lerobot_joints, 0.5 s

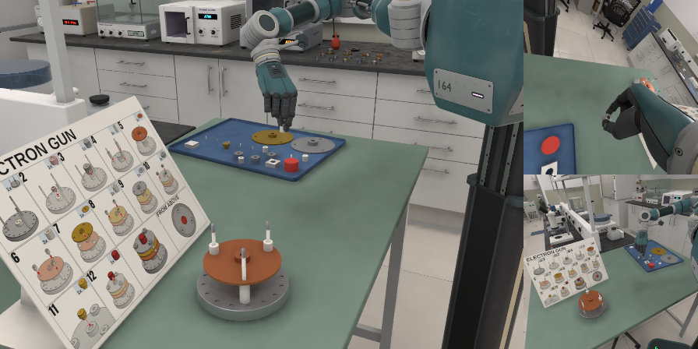R joints 75 107 -85 124 125 -69 -78, 279 -321 160, -1 -1 -100, 7 100 -1, 4, tips 16 33 124, 16 58 125, 7 45 62, -10 43 56, -22 42 51. Torso joints 751. Base. Camera 805 635 523, -40 -82 -41, -90 44 -1
{"j1.pos": 74.7, "j2.pos": 107.2, "j3.pos": -84.8, "j4.pos": 124.5, "j5.pos": 124.6, "j6.pos": -69.1, "j7.pos": -78.2, "grip.pos": 4, "thumb_x.pos": 15.6, "thumb_y.pos": 32.9, "thumb_z.pos": 123.7, "index_x.pos": 15.8, "index_y.pos": 57.8, "index_z.pos": 125.3, "middle_x.pos": 6.8, "middle_y.pos": 45.3, "middle_z.pos": 62.5, "ring_x.pos": -10.3, "ring_y.pos": 42.7, "ring_z.pos": 55.7, "little_x.pos": -21.9, "little_y.pos": 41.9, "little_z.pos": 50.5, "t1.pos": 751.1, "forward.pos": 0.0, "left.pos": 0.0, "turn_left.pos": 0.0}

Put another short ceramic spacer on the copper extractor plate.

{"j1.pos": 73.5, "j2.pos": 88.3, "j3.pos": -80.4, "j4.pos": 126.6, "j5.pos": 114.2, "j6.pos": -59.3, "j7.pos": -53.0, "grip.pos": 0, "thumb_x.pos": 16.3, "thumb_y.pos": 43.3, "thumb_z.pos": 120.6, "index_x.pos": 17.1, "index_y.pos": 47.2, "index_z.pos": 121.7, "middle_x.pos": 6.8, "middle_y.pos": 44.8, "middle_z.pos": 63.0, "ring_x.pos": -10.5, "ring_y.pos": 43.0, "ring_z.pos": 55.6, "little_x.pos": -21.5, "little_y.pos": 41.9, "little_z.pos": 50.4, "t1.pos": 751.1, "forward.pos": 0.1, "left.pos": 0.1, "turn_left.pos": 0.0}
